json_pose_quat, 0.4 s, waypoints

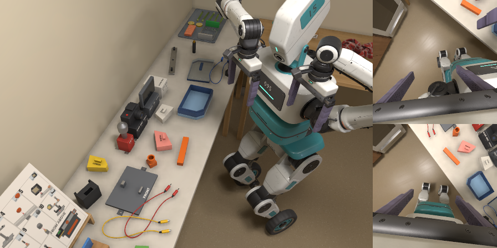R 304 27 1163, 0 0 -100, 0 -100 0, 128. L 187 242 1183, 0 0 -100, 0 -100 0, 128. Base. Camera 863 762 1928, -29 -63 -72, -91 41 0
{"right": {"position": [0.304, 0.027, 1.163], "rotation": [0.001, -1.000, 0.000, 0.000], "gripper": 0.128}, "left": {"position": [0.187, 0.242, 1.183], "rotation": [0.001, 1.000, 0.001, 0.001], "gripper": 0.128}, "base": [0.000, 0.000, 0.000]}

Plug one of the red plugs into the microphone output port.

{"left": {"position": [0.187, 0.241, 1.183]}, "base": [0.023, -0.002, -0.210]}
